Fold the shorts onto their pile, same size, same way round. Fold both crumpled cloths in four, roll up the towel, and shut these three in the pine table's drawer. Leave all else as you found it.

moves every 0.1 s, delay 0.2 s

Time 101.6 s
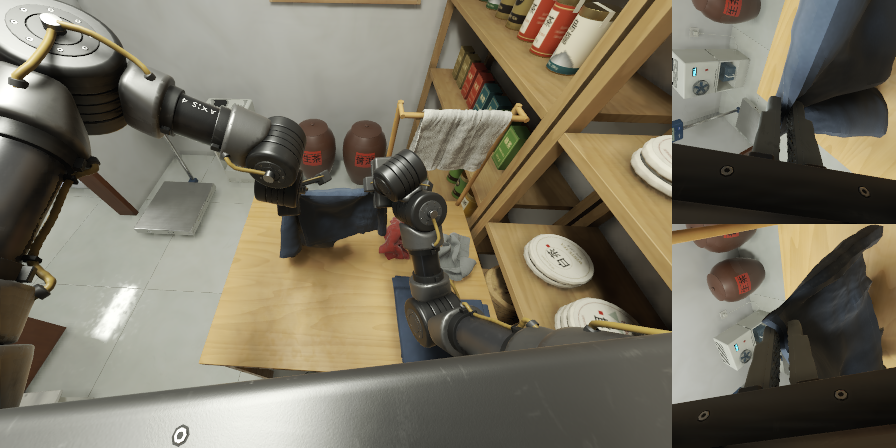C554 R521622368494579561508561422009e548634286 L467622362493579562508562422008e423531323 E494554

hold
hold
hold
hold
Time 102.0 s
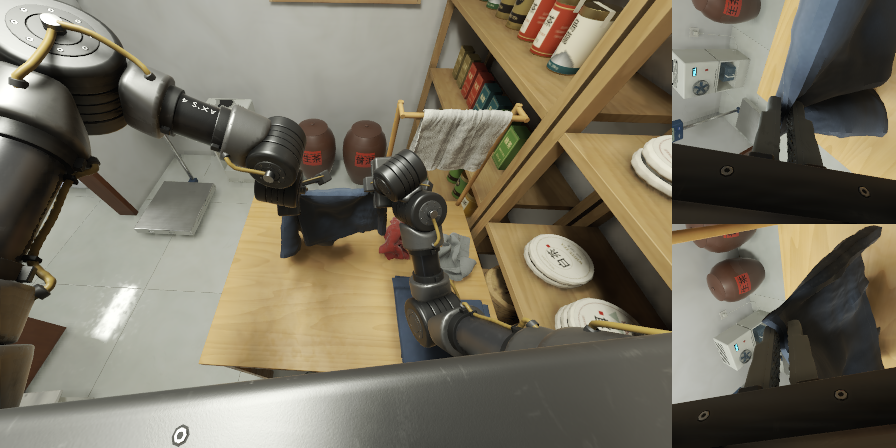C555 R521622368494579561508561421009e548634286 L467622362493579561508562422008e423531322 E494554

hold
hold
hold
hold
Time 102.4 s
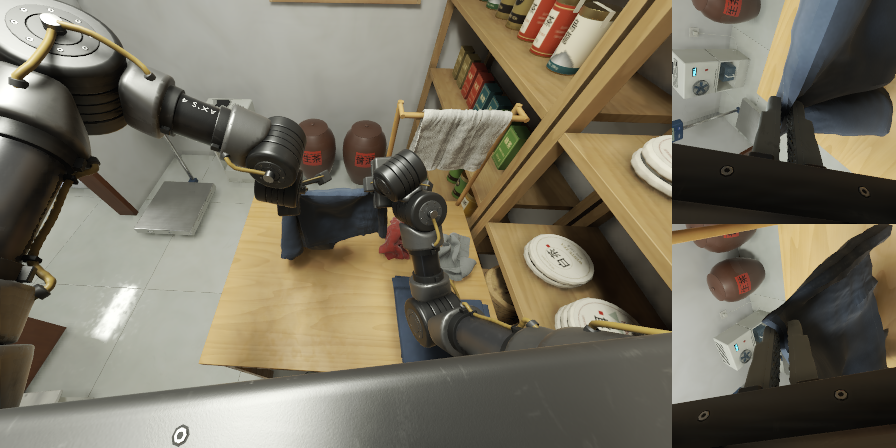C555 R521622368494579561508561421009e548634286 L467622362493579561508562422008e423531322 E494554

hold
hold
hold
hold
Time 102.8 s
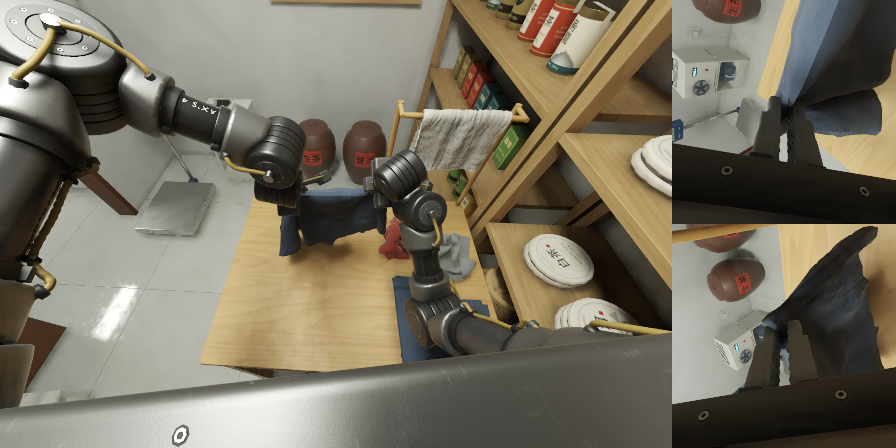C555 R521622368494579561508561421009e548634286 L467622362493579562508562422008e423531322 E494554

hold
hold
hold
hold
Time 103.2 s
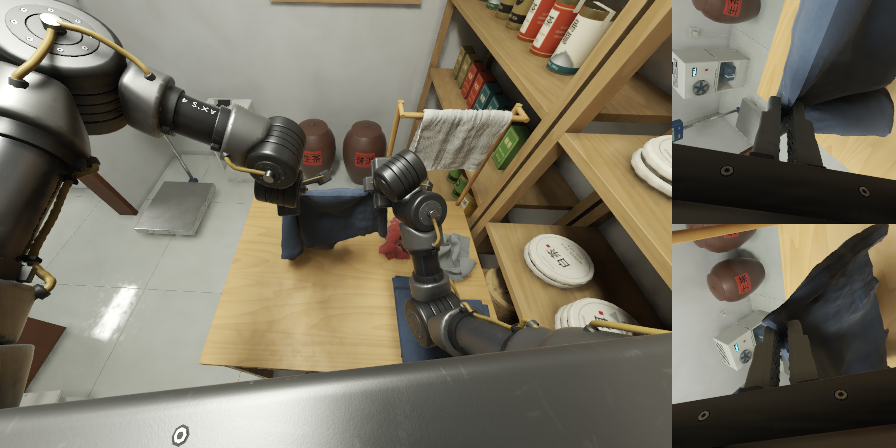C555 R521622368494579561508561421009e548634286 L467622362493579561508562422008e423531322 E494554

hold
hold
hold
hold
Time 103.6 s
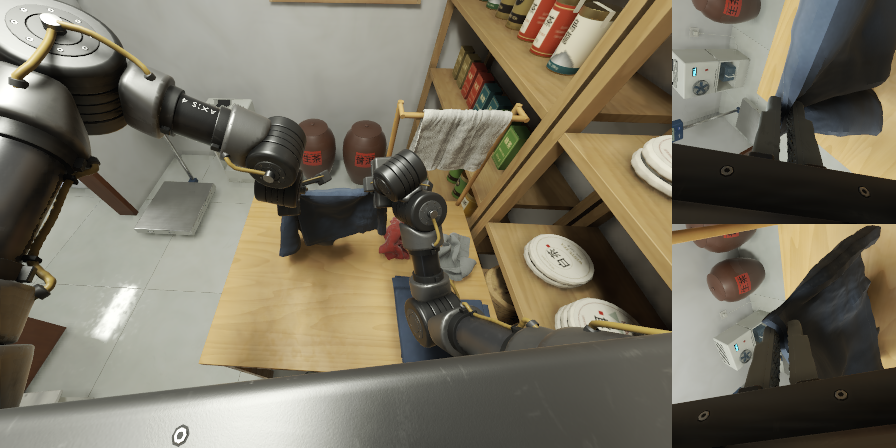C555 R521622368494579561508561421009e548634286 L467622362493579562508562422008e423531322 E494554

hold
hold
hold
hold
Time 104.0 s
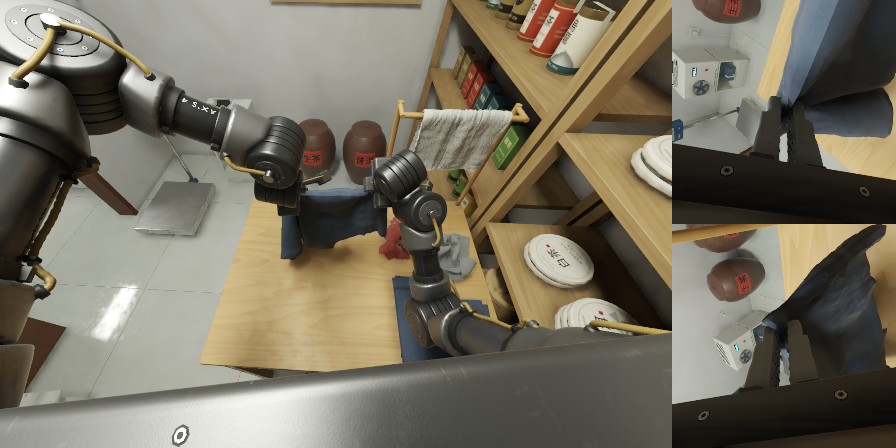C555 R521622368494579561508561421009e548634286 L467622362493579561508562422008e423531322 E494554

hold
hold
hold
hold
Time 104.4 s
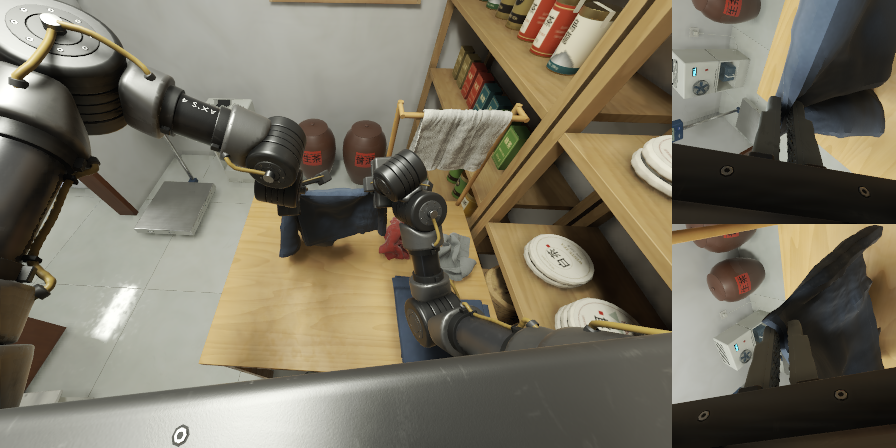C555 R521622368494579561508561421009e548634286 L467622362493579562508562422008e423531322 E494554

hold
hold
R499503498500501500500 L499503500500501500500
R497507497 L497506500
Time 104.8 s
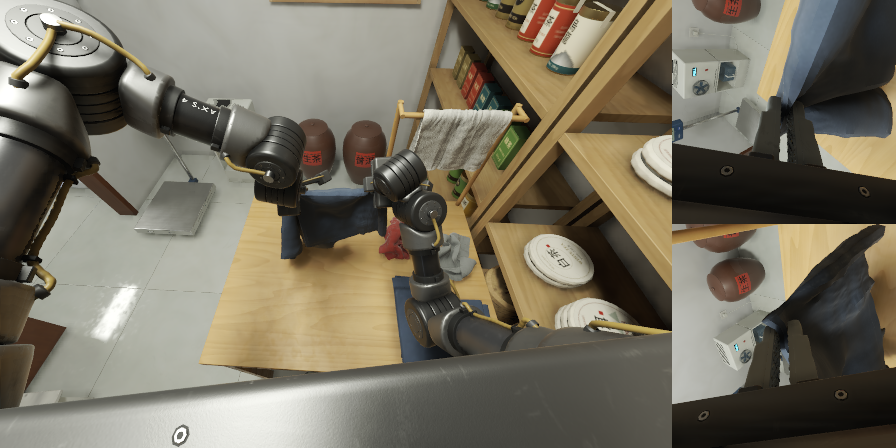C555 R521622368494579561508561421009e548634286 L467622362493579561508562422008e423531322 E494554

R494512494499502500500 L493512499499502500500
R491516493499503500500 L491516499499504500500
R489522490498505500500 L488522499498505500500
R487527488498506500500 L486526498498506500500
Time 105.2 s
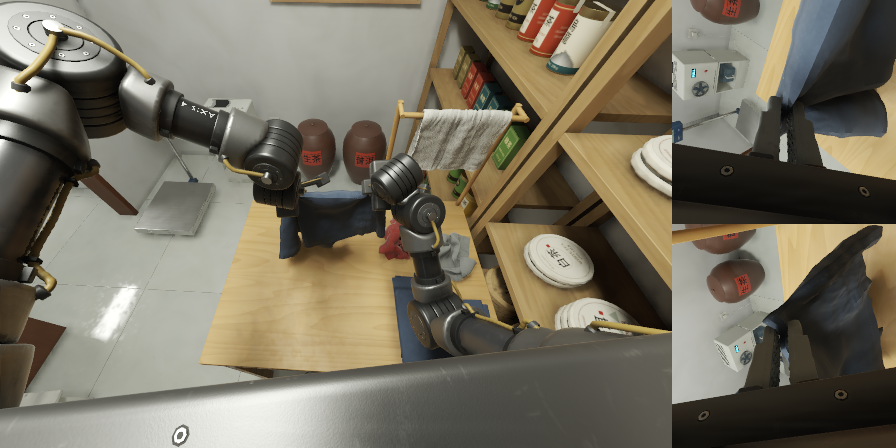C555 R520625366495579561507561421009e551635285 L465625362494579561506561421008e419534323 E494554

R487528486498506501500 L486527498498506500500
R488528485498506501500 L488527497498506499500
R491527484498506500500 L491526497498506499500e480517497
R493527484498506500500 L493527495498506500500
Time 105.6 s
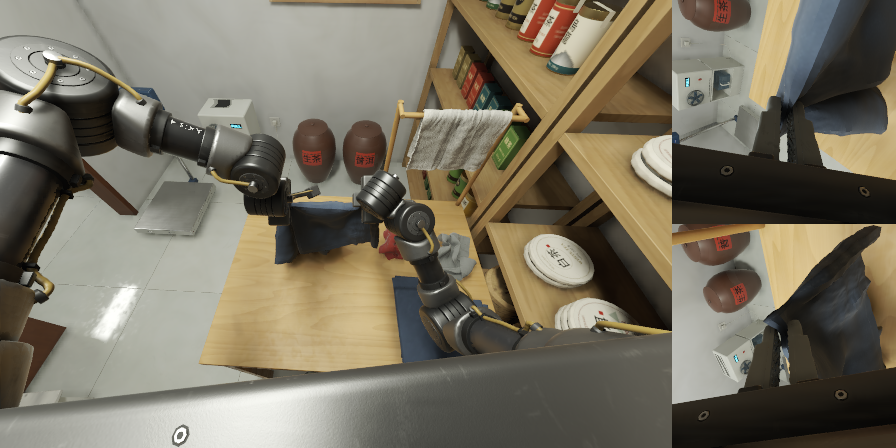C555 R516634363499580560501560420009e557635285 L461634362498580559501559420008e413540322 E494554

R496526483497504500500 L496525495498505500500
R497526482497502501500 L497526494497503500500
R497525481497500501500 L499524493497501500500
R498525481497500500500 L499526490497500500500e496524499
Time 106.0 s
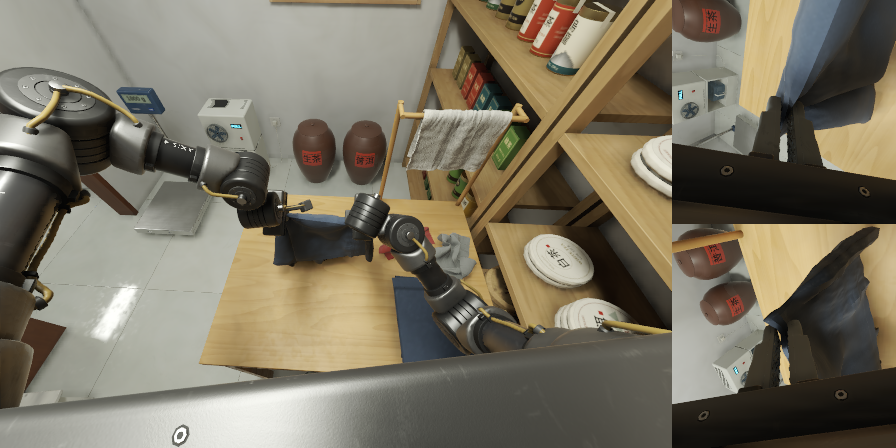C555 R513645357504582557495557418009e564636284 L458645360503582557495557418008e407547322 E494554

R498525480496500500500 L499525489497500500500e492528497
R498525480497500500500e513503492 L498525487497500500500
R497525479497500500500e517501494 L497524486497500500500
R498525479497500500500e518499497 L498524485497500500500
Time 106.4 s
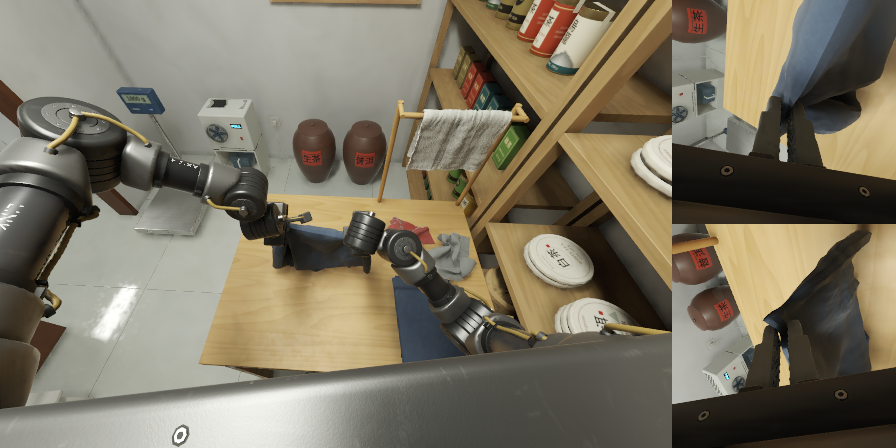C555 R512654350504584554495554416009e568637280 L457654357503584554494554416008e405556321 E494554

R498524479496500501500e516499496 L499525483497500500500
R499525478496500501500e515499496 L499524481497500500500
R498524478e514499497 L498524479497500500500e496524494
R498524477497500500500e513498498 L497523478497500500500e492528492
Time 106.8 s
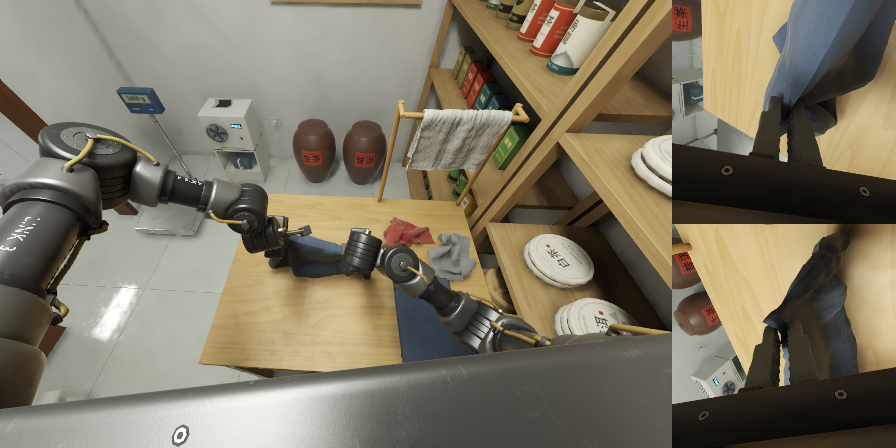C555 R511665341503587550494550413009e576637278 L457665351503587550494550414008e404565320 E494554

R497523476497500500500e512497499 L497524476496500500500e492528491
R497523476496500500500e511497500 L497524475496500500500
R498523475497499500500e509497501 L498523474497500500500
R499524475497500500500e508498501 L498523473497500500500
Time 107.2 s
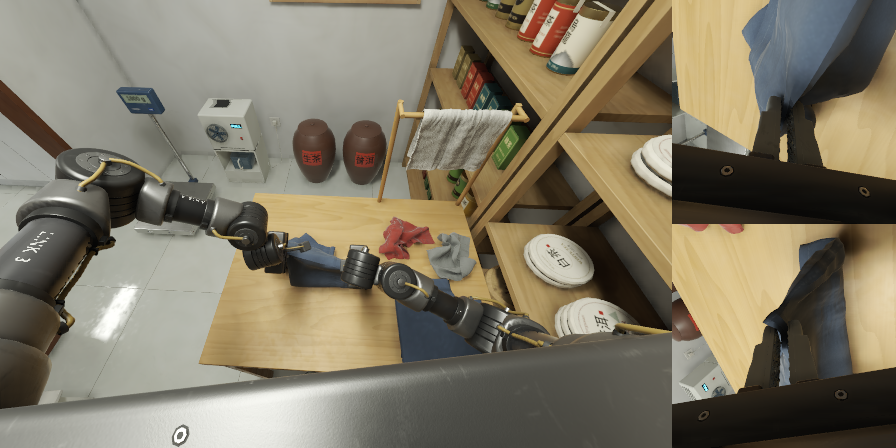C555 R510673333503588547494547412009e579636278 L456673344503588547494547412008e402573317 E494554

R498523474497500501500e506498501 L498523471497500501500
R497522474496500501500e503499500 L498523470497500501500e493528487
R498522473496500500500 L498523468497500500500e491530485
R498522473497500500500 L497522467497500500500
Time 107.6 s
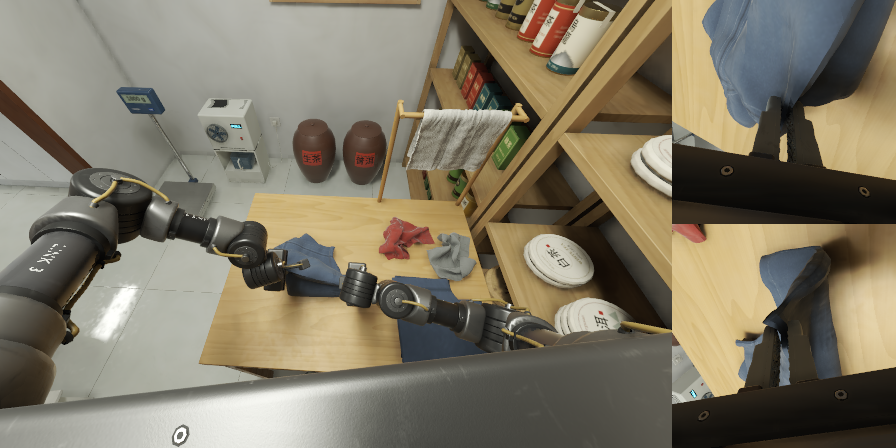C555 R509682324503590544494544410009e583635279 L455681334503590543494543410008e401580315 E494554

R498522471497500500500e499501499 L497521466497500500500
R498521471497500500500e497501497 L498521465496500500500
R498521471496500500500e495503495 L498521464496500500500e492526482
R498520471497500500500e494504493 L498520464497500500500e490528479
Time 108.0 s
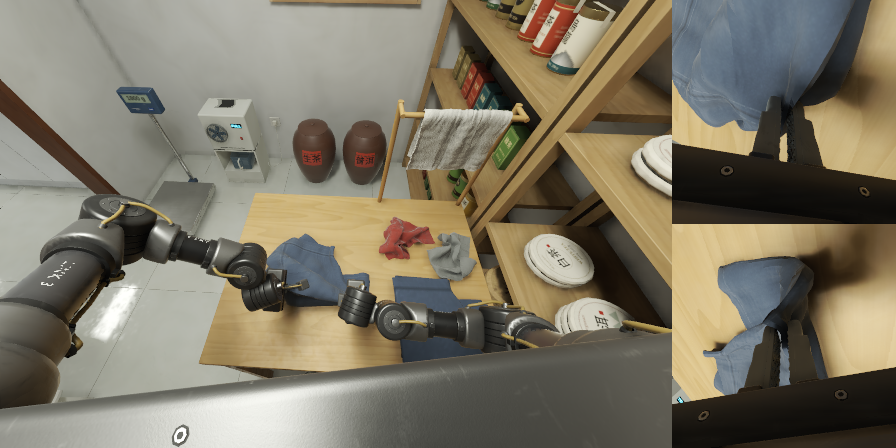C555 R509690314503592540494540408009e584635279 L454690321503592540494540408008e399590310 E494554

R498518473497500500500e493505492 L497518466497500500500
R498514477498500500500e494504493 L497514471498500500500
R498511483498500500500 L499511478498500500500
R500508488 L500508484
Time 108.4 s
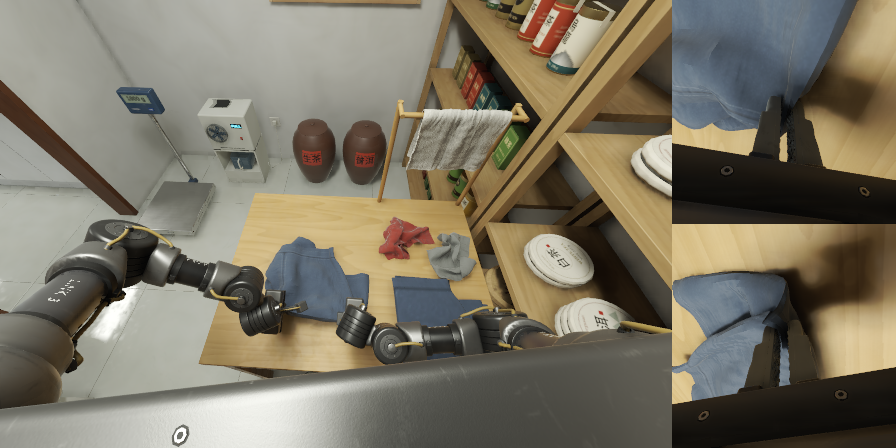C555 R508698303502593536494536407009e581636277 L453698308502593536494536407008e396600303 E494554

R500504494 L500504492
hold
hold
hold
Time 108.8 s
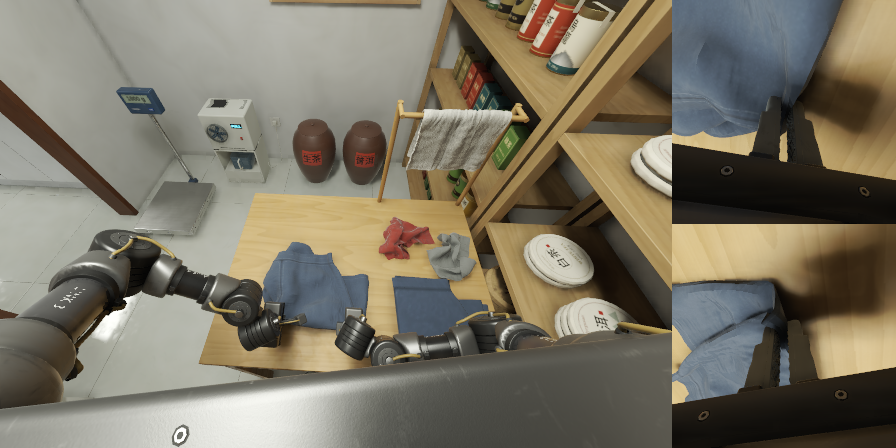C555 R508701298503594534494534406009e580637275 L453701301502594534494534406008e396603301 E494554

hold
hold
R500500499500500500506 L500500499
R500499498500500500510 L500500498500500500512
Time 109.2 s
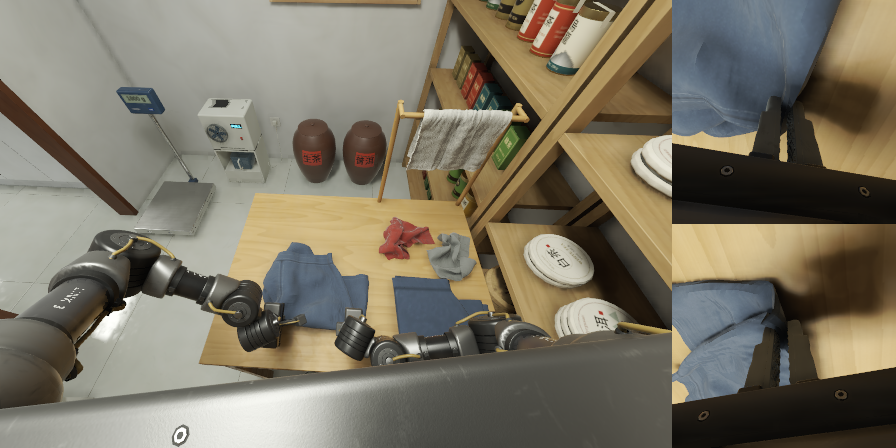C555 R508701298503594534494534406009e580637275 L453701301502594534494534406008e396603301 E494554

R500498498 L500499497
R500497498500499500515 L500498497499500500527
R501495498499498500500 L500495498499498500500
R501490498497496499500 L500490499498496499504
